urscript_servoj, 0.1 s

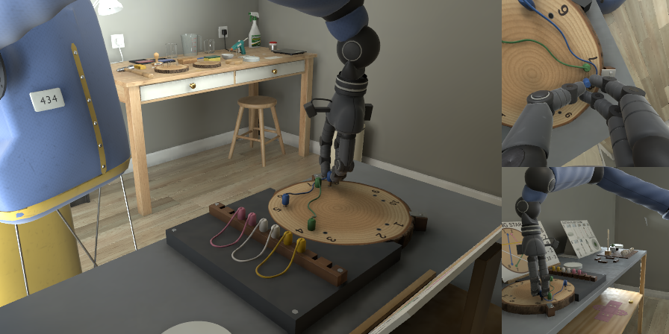R joints 116 5 -111 91 -66 32 56, 723 173 36, -12 9 -99, -52 84 14, 0, tips 0 -11 175, 15 15 178, -15 -1 175. Torso joints 482. Camera 958 -666 397, -43 82 -38, 89 46 -1
servoj([2.0171, 0.0879, -1.9307, 1.5815, -1.1545, 0.5655, 0.9752])
rq_move(255)
set_thumb([0.000, -0.011, 0.175])
set_index([0.015, 0.015, 0.178])
set_middle([-0.015, -0.001, 0.175])
set_torso([0.482])

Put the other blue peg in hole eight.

servoj([2.0130, 0.0881, -1.9315, 1.5824, -1.1528, 0.5613, 0.9758])
set_thumb([0.000, 0.010, 0.163])
set_index([0.015, -0.006, 0.169])
set_middle([-0.015, -0.013, 0.168])
